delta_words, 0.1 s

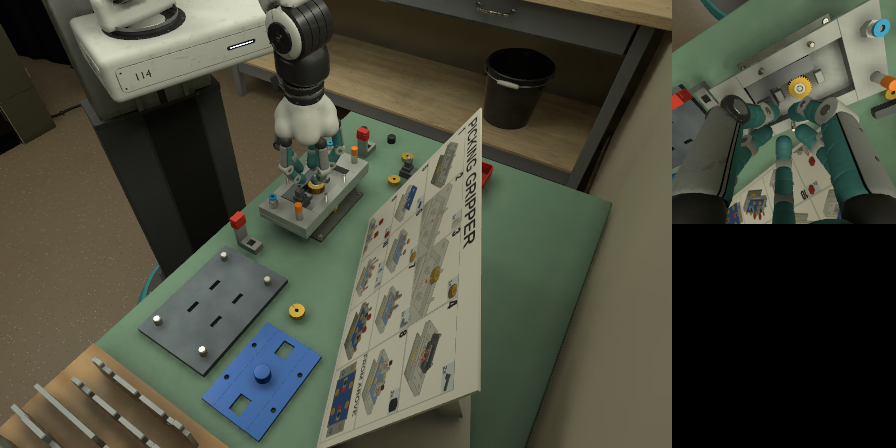R -54 518 612, -1 100 4, 91 2 -41, 25, tips 0 -21 146, 20 -6 147, 12 16 146, -12 17 146, -20 -6 147. Base. Camera 636, -1 73 68, 100 2 0

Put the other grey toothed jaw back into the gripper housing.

R right 43 up 13 away 26 ccw 22 tipright 1 close 1t500500500i500500500m500500500r500500499l500500500 B500500500
